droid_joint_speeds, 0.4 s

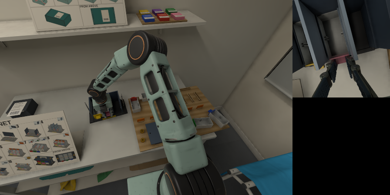R joints -4 55 36 96 -55 39 64, 524 265 51, 15 2 -99, 12 -99 0, 26. Torso joints 425. Base. Head -12 47. Camera -2 118 741, 66 -14 -73, -21 -98 0

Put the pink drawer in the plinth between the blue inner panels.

[0.00, 0.00, 0.00, 0.00, 0.00, 0.00, 0.00, 0.74, 0.000, 0.000, 0.000, 0.000, 0.00, 0.00]
